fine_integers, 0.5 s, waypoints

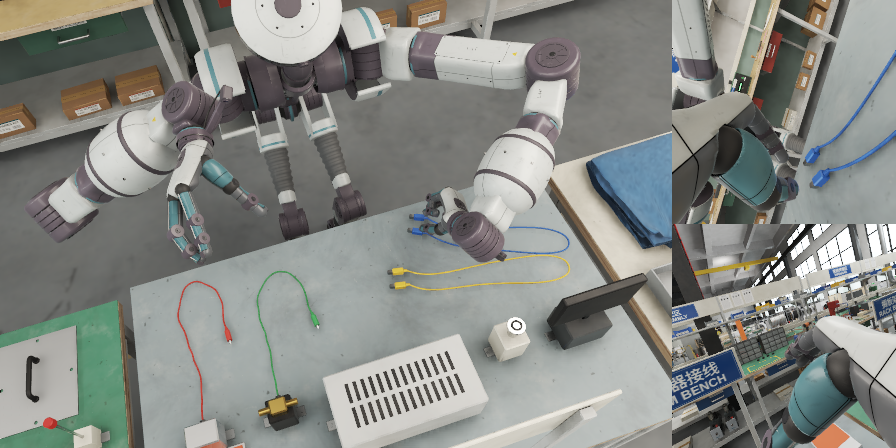R 688 -239 483, 78 37 -50, 58 -73 37, 119, tips 21 -14 152, 30 130 154, 6 130 155. L 557 199 86, -39 -44 -81, 86 -49 -15, 12, tips 21 -35 154, 23 -80 155, 9 -54 93. Camera 1209 -164 1214, -53 11 -84, 31 95 -8
68837,-23904,48319,-24563,-11593,-15720,11900,2129,-1355,15192,2995,12957,15361,574,13025,15452,55655,19908,8587,24147,14791,-8788,1171,2122,-3534,15360,2310,-8040,15460,868,-5449,9300

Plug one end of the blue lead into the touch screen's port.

68863,-23886,48314,-24566,-11588,-15718,11900,2125,-1353,15192,2996,12954,15362,572,13023,15453,54712,19003,1831,24588,14311,-8883,1212,2121,-3506,15363,2265,-8106,15534,866,-5444,9306
